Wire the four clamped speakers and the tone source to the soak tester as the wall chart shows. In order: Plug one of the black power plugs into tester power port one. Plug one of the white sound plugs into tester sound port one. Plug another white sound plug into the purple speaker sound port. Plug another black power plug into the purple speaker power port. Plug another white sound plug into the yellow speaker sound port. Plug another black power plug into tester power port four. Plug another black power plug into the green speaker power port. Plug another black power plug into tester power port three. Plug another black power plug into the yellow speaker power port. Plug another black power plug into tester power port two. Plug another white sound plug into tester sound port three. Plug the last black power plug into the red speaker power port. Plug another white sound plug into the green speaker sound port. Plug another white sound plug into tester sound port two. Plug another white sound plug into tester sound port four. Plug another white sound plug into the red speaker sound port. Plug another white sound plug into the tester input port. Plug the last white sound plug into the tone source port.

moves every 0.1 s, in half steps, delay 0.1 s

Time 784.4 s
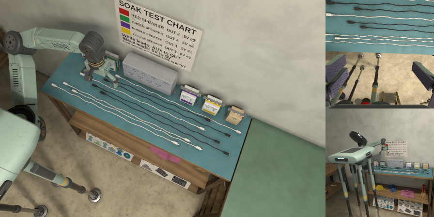C564 R450735394500600500592500461120e369706418

hold
B500499500
B500495500
B501490499
B502485498
B502480498
B502476498
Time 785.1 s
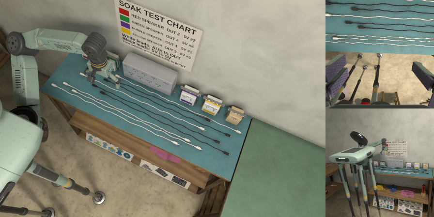C564 R453735393500600500592500461120e372706417

B502472498
B502468497
B503464497
B503461496
B504460496
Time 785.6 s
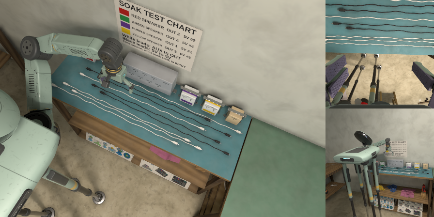C564 R469735387500600500592500460120e388706411

B504458496
B504457496
B503456496
B503456496
B503457496
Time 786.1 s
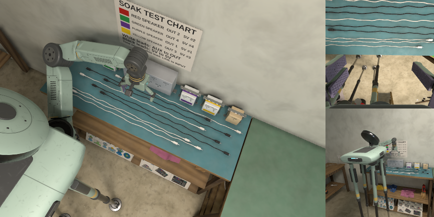C564 R492735379500600500591500459120e412706404

B504457496
B504458496
B504460496
B503463497
B503467497
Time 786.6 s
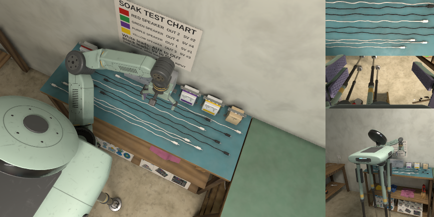C564 R515735370500600500591500458120e435706396

B502471497
B502474497
B502479498
B502483499
B501487499
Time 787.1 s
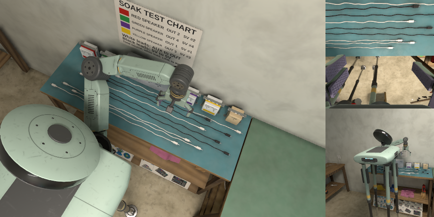C564 R530735363500600500590500457120e450706391

B500492499
hold
hold
hold
hold
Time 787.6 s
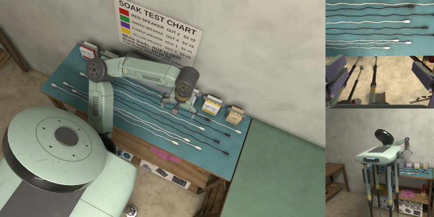C564 R533735362500600500590500456120e454706389

hold
hold
R500500498498498500500
R499502492496496499500
R498504486491492497500
R495506479488490498500e484502500
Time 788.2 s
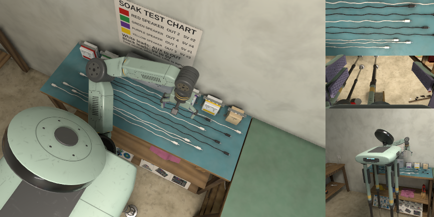C564 R533735361500600499591499458120e454706389

R496506472481486497500e479498497
R495504464477480497500e473500498
R491502457471476496500e472506500
R490500451467470497500e465508499
R492494445462466500500e463506498
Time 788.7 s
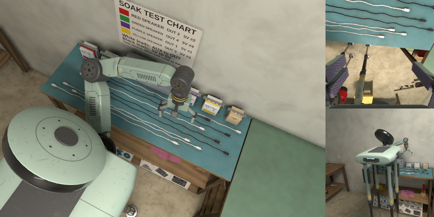C564 R532736353504598481596491473120e448707389

R491488439458462502500e461506498
R492480434452458503500e455508497
R492470432446452506500e450510493
R494458432439448511500e446512490
R498448434434446516500e444512488
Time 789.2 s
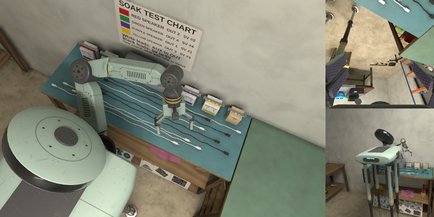C564 R529732337515585449599491513120e437708388

R501436441429442523500e441514487
R507424450421438528500e439514483
R511418466418440531500e436516479
R515412481411438538500e433516474
R519408503405438543500e433516470
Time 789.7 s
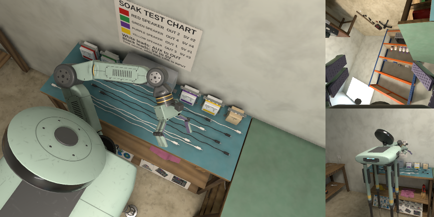C564 R530715322536546419575537555120e421710384

R522408525398440546500e432516466
R521418547392444547500e431518462
R521430570386446550500
R518446592378446551500
R512468607376450549500
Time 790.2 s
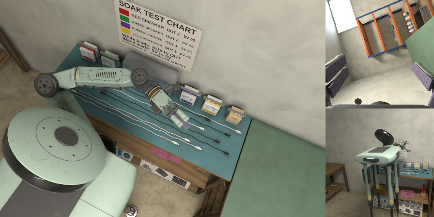C564 R536693330571496430519597514120e404713374

R504494621369452546500
R495518628365452543500e440516438
R484542632366452539500e446512437
R474562632370450534500e455514444
R465580627371448530500e465518457
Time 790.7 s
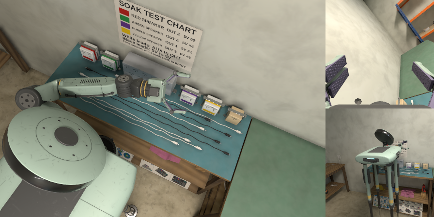C564 R537693361597482485497553415120e388717360

R456588608383450526500e475518469
R450594584397454526500e481516479
R447598561409458526500e489510483
R444602545422460530500e492506489
R444600531439466536500e500502498
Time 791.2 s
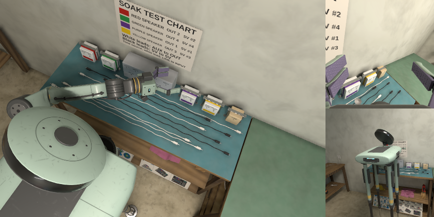C564 R526717388593519530536459416120e381722352

R443596523456474541500e505498505
R442590519469480547500e511496517
R441580513477486548500e513494520
R440572507481490547500e517492522
R436564504483492547500e515492520
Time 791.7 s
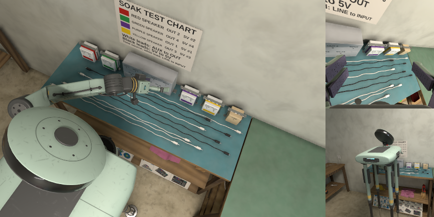C564 R511741394570562535569452446120e382723354

R437552499483494545500e515492522
R439544495484496543500e515494522
R440538491484498541500e515492520
R442530489485500537500e513494516
R446522488487500534500e513494516
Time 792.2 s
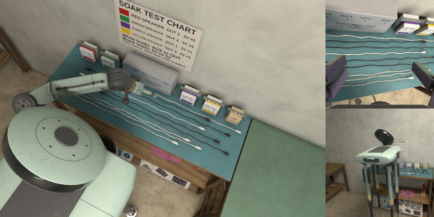C564 R494755393539588526586475456120e385723358

R452516489488500530500e512494514
R458512490490502526500e510496513
R462508492491502522500e510498511
R468506491491502520500e507496509
R475504494492500515500e507496507
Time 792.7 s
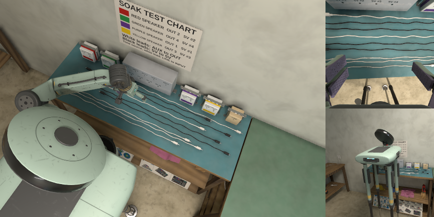C564 R481759390516597517590493457120e386723361

R481502495496500513500e505498507
R487500496497500509500
R493500497
hold
hold
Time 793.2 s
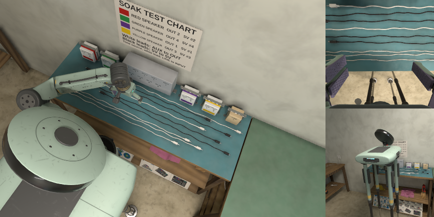C564 R477759389507599513590500457120e388722362

R486506514498492500460
R470512531498480500460
R450522554498464500460
R436528569498452498460e480510473
R427532578498446498460e482506472
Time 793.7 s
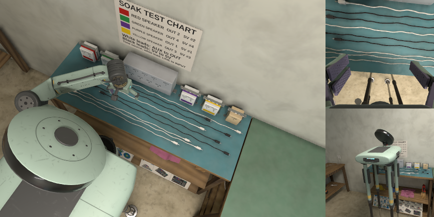C564 R471762395505599512596499470110e385724360

R422534583498442498460e485506478
R418536585496440501460e490506487
R420534583498442500468e495506495
R422534583498442500500e498508502
R422534583498442500500e502510510
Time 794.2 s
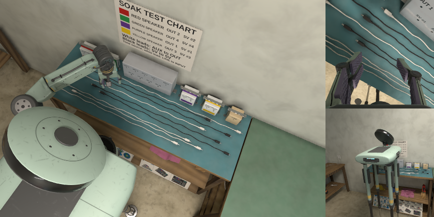C564 R451771417500600509598498521065e382726356

R422534583498442500500e506508515
R420534585498440500500e509508521
R420534585498440500500e515512530
R420536585498442500500e517516534
R425534580498444500500e520518535
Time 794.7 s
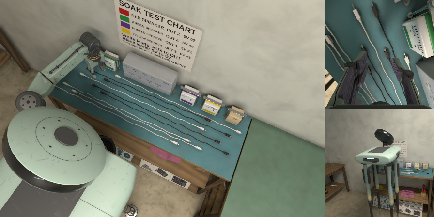C564 R430780439497600504573499568052e384729361

R432532573500448500500e522518539
R452534554500462500500e517518530
R472532531502480500500
R490518514502492502500
hold
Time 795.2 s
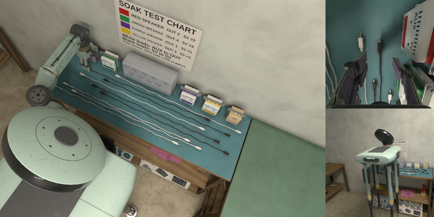C564 R416789455497600500542501591052e389734369

hold
R500500500
R500502500500500500468
R500516500
R498530498
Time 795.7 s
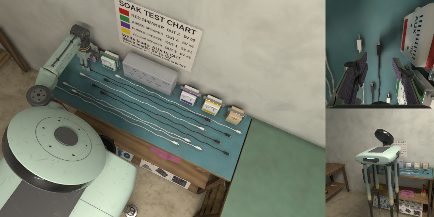C564 R415790456496600501541501591051e389734370

R496540499
R496540499
R500536500
R500530500
R500518500e497506496
